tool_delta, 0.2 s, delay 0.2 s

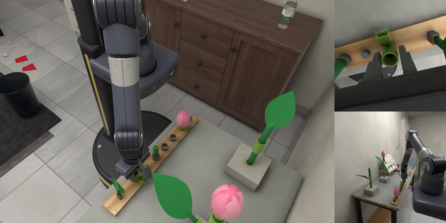R -97 795 384, 0 100 0, -60 0 -80, 34. Base. Camera 850, 1 77 64, 100 -2 0

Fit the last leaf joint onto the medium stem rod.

R500500499500500500466 B500500500
